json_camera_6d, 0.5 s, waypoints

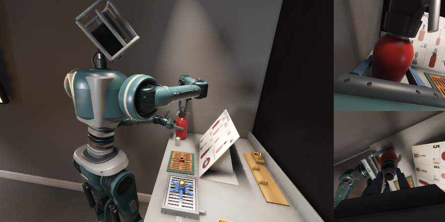R 118 -18 1125, -3 95 31, 95 12 -29, 36. L 118 118 1170, 96 26 -9, -17 31 -94, 83. Base. Camera 573, 4 -95 -31
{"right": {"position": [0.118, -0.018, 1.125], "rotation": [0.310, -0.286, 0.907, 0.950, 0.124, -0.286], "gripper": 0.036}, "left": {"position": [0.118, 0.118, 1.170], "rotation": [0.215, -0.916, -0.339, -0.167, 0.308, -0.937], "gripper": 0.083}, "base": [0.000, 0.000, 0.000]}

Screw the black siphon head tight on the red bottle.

{"right": {"position": [0.118, -0.018, 1.125], "rotation": [-0.701, -0.247, 0.669, 0.712, -0.202, 0.672], "gripper": 0.036}, "left": {"position": [0.118, 0.118, 1.169], "rotation": [0.215, -0.916, -0.340, -0.167, 0.308, -0.937], "gripper": 0.073}, "base": [0.000, 0.000, 0.000]}
